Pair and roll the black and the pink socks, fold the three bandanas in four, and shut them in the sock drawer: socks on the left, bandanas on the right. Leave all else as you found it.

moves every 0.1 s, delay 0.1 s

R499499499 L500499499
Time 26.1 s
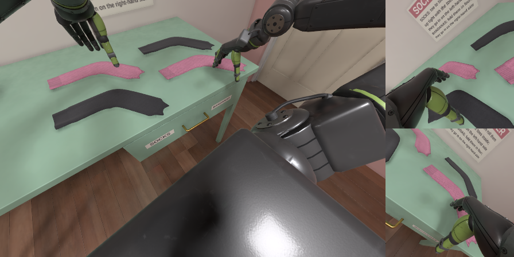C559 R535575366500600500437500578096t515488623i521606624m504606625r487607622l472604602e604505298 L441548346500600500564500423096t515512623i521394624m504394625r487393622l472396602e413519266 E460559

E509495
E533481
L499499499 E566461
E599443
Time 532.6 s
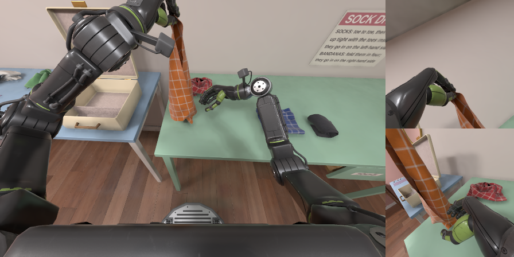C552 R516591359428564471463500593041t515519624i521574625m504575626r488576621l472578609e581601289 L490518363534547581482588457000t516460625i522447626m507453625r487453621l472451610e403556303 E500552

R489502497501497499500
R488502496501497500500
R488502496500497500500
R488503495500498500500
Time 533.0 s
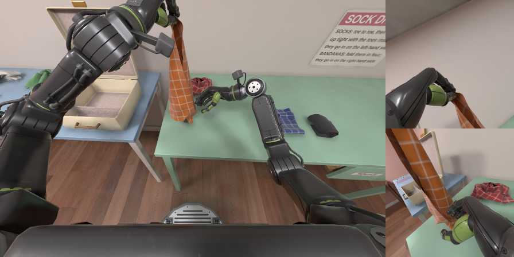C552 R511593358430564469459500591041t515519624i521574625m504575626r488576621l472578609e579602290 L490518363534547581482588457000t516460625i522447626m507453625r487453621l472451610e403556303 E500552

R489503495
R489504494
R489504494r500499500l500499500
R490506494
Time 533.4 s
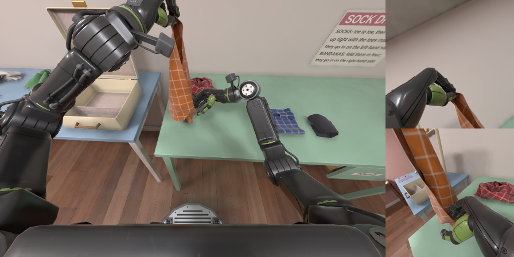C552 R506595356431564468458500591041t515519624i521574625m504575626r488576621l472578609e577603290 L490518363534547581482588457000t516460625i522447626m507453625r487453621l472451610e403556303 E500552

R492508495i500499500m500499500r500496500l500496500
R495509496t500505499i500497499m500498499r500493500l500494500
R497510497t500501500i500499500m500499500r500498500l500498500
R498509498t500504500i500498500m500498500r500496500l500496500
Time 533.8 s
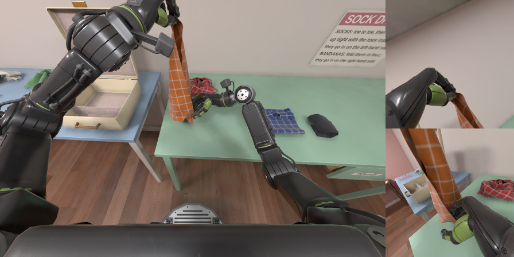C552 R503598355431564468458500591039t515520624i521573625m504574625r488572621l472574609e575605288 L490518363534547581482588457000t516460625i522447626m507453625r487453621l472451610e404556303 E500552

R499505499t500507499i500497500m500498500
R499502499t500499500i500501500m499500500r500503500l500503500
R500500499i500501500m500501500
Rm500501500
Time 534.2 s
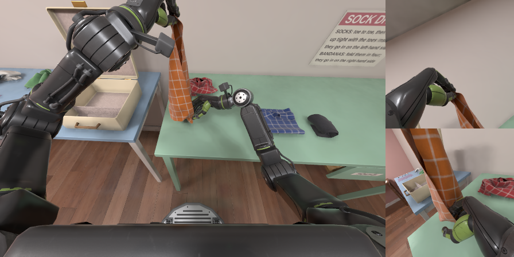C552 R502601354431564468458500591033t515524624i521572625m504572625r488571621l472573610e575606287 L490518363534547581482588457000t516460625i522447626m507453625r487453621l472451610e403556303 E500552

hold
hold
hold
hold
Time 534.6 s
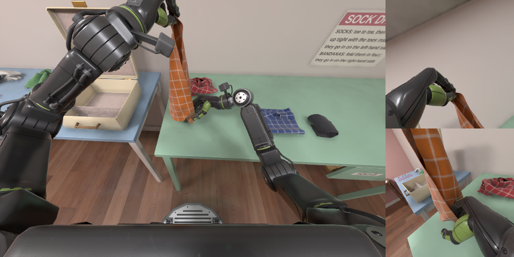C552 R503601354431564468458500591038t515520624i521573625m504573625r488574621l472576609e575606287 L490518363534547581482588457000t516460625i522447626m507453625r487453621l472451610e403556303 E500552

R500498499
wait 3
Rt500504500i500499500m500499500r500494500l500494500
R500499499500499500500t500509499i500496500m500497500
R500499500t500505500i500498500m500499500
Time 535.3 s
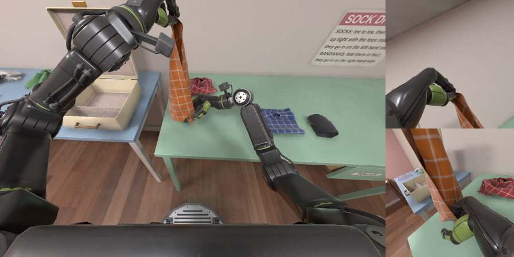C552 R502601354431564468458500591037t515521624i521572625m504573625r488573621l472575609e575606287 L490518363534547581482588457000t516460625i522447626m507453625r487453621l472451610e403556303 E500552

R499499502t501513497i500493499m500496499r500497500l500497500
R499499502t500499500i500499500m500499500r500497500l500497500
R499500502t501508498i500495499m500496499
Rt499498502i500498501m500496501r500498500l500498500
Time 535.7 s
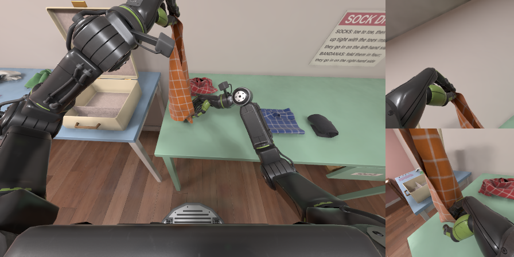C552 R502601355431564467457500590022t516532623i521567625m504570625r488567621l472568610e574605288 L490518363534547581482588457000t516460625i522447626m507453625r487453621l472451610e403556303 E500552

R499499501m500496500r500496500l500496500
R499499502t499499502i500497501m500496501
Rt500503501i500495500m500495500r500495500l500494500
R500500501t500505500i500494500m500495500r500496500
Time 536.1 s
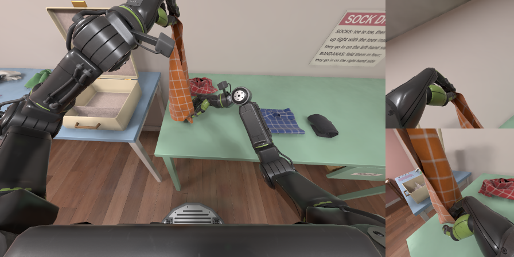C552 R502601356431564467457500590020t515530624i521565626m504565625r488563621l472564610e573605288 L490518363534547581482588457000t516460625i522447626m507453625r487453621l472451610e403556303 E500552

R499500502t500506500i500494500m500494500r500495500l500495500
R499499502t500505500i500494500m500495500r500496500
R499499501t500505500i500494500m500495500r500495500l501494500
R500499501t500505500i500493500m500494500r500495500l501494500
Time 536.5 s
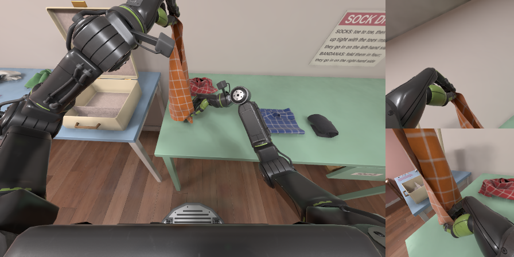C552 R501602358431564467457500590007t515536625i521557626m504559626r488557621l472559610e573605289 L490518363534547581482588457000t516460625i522447626m507453625r487453621l472451610e403556303 E500552

Rt500506500i500493500m500494500r500495500l500494500
Rt500506500i500493499m500494500r500495500l500494500
Rt500507499i500494498m500494499r500495500
Rt500508498i499496498m500498499r500495500
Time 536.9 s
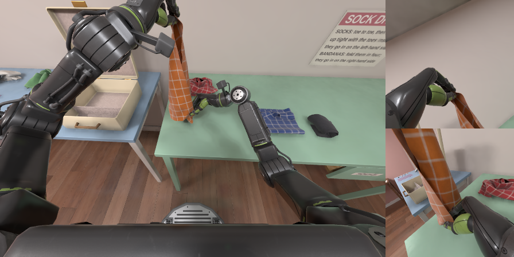C552 R501602358431564467457500590000t515540626i522553626m504552626r488551622l472552610e573604289 L490518363534547581482588457000t516460625i522447626m507453625r487453621l472451610e404556303 E500552

R500499499t502520493i498489496m500495497
Rt504532486i498483493m501492496
Rt505539480i498479490m501490494
Rm501490495
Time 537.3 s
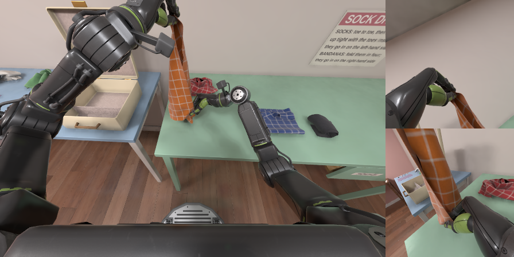C552 R501602358431564467457500590000t514540626i520551626m504550625r488547622l472549610e573604289 L490518363534547581482588457000t516460625i522447626m507453625r487453621l472451610e404556303 E500552

Rt506537481
hold
hold
hold
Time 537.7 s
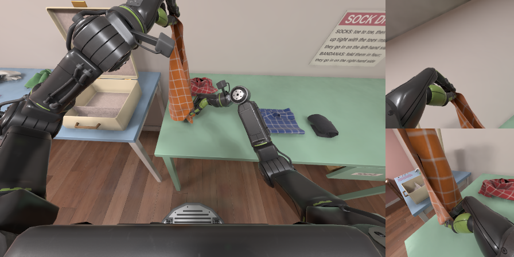C552 R501602358431564467457500590000t514542625i521551626m505550625r488546622l472549610e573604289 L490518363534547581482588457000t516460625i522447626m507453625r487453621l472451610e404556303 E500552

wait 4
R500498498
R500495496500500501500 L499497503499499498500
R500492492 L497496508497498496500
R499487487500502502500 L493495514494496493500
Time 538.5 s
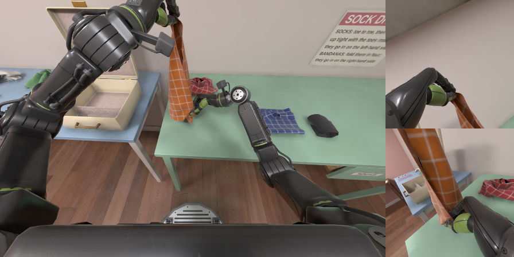C552 R501601358431564467457500590000t514542625i521551626m505550625r488546622l472549610e573605289 L490518363534547581483588456000t516460625i522447626m507453625r487453621l472451610e404556303 E500552

R498482483499503502500 L491493519493495491500e505495504
R498480481499502503500 L490492522492494490500e506495505
R498479481499502503500 L489493522492494490500
R498479481499502503500 L490494521492494490500
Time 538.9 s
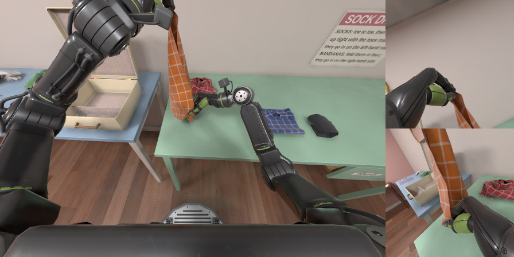C552 R500594351428562469460499592000t514542625i521551626m505550625r488546622l472549610e574606287 L486516372535551579498584446000t516460625i522447627m507453625r487453621l472451610e406555305 E500552

R498478482499502502500 L490494520492494491500
R497478483499502502500 L491495519492494491500
R497477484500502503500 L491496518492494490500
R497477485499502503500 L491498518493495491500
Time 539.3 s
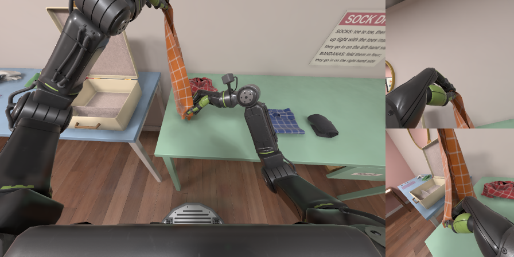C552 R499586345425559471463499593000t514542625i521551626m505550625r488546622l472549610e575607285 L482514380536555575512577437000t517459625i522447627m507453625r487453621l472451610e411553308 E500552

R496476485499502502500 L491498518493495491500
R496475486499502502500 L491499516493495491500
R496476487499502503500 L493500514493495491500
R496475488500502503500 L493501514493494492500
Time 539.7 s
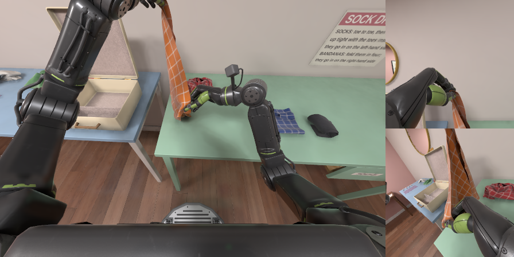C552 R497575338421556473467499594000t514542625i521551626m505550625r488546622l472549610e574606287 L478514389539559571529565430000t517459625i522447627m507453625r487453621l472451610e415552310 E500552

R496475488500502502500 L493500513493494492500t503465482
R496475489499502502500e500489511 L493501513493495491500e507494503
R496474489499502502500e506485513 L493502513493495491500
R496474490499502502500e503485514 L494503511493495492500
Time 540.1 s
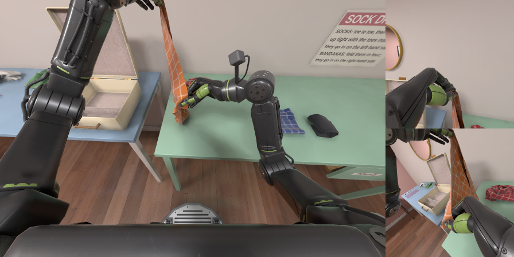C552 R495564333418552476471499596000t514542625i521551626m505550625r488546622l472549610e573603291 L474515396541562567543552426000t517458625i522446627m507453625r487453621l472451610e419550311 E500552

R496475492499502502500 L494503509494495492500
R495474492499502502500 L494503509494495492500
R495473492500502502500e499483514 L494503509494495492500
R495474493500502502500e505479514 L494504508493495492500
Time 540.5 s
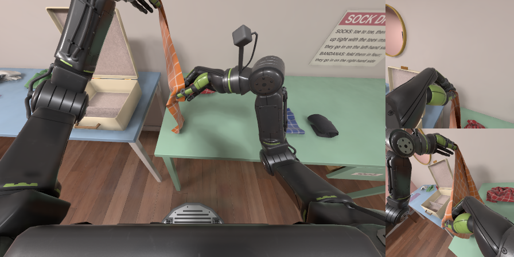C552 R492553330416550478474499597000t514542625i521551626m505550625r488546622l472549610e572596297 L472517401544563564554538425000t517458625i522446627m507453625r487453621l472451610e423548313 E500552

R495474494499502502500e502479514 L495504508493496492500
R495474495499501503500e496481513 L495504507494496492500
R494474495500501503500e499479513 L495505505494495493500
R494473496500502502500e503475513 L496505504494495493500
